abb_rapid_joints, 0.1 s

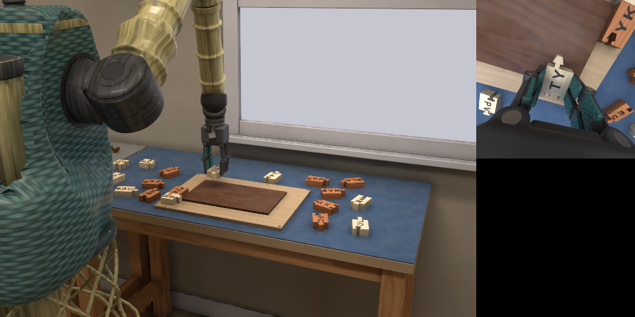R joints 128 -1 4 108 -9 -20 16, 700 -176 82, 0 0 -100, 6 100 0, 43. Torso joints 718. Base. Camera -841 -752 678, 90 29 -33, 30 -95 -1
MoveAbsJ [127.5,-1.1,4.4,107.9,-9.3,-19.8,16.0], vmax, fine, tool0;
g_MoveTo 42.9;
Set_torso [717.6];
Set_base [0.0,0.0,0.0];

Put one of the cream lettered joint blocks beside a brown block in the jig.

MoveAbsJ [128.6,-4.6,6.7,111.2,-6.9,-17.3,19.1], vmax, fine, tool0;
g_MoveTo 33.4;
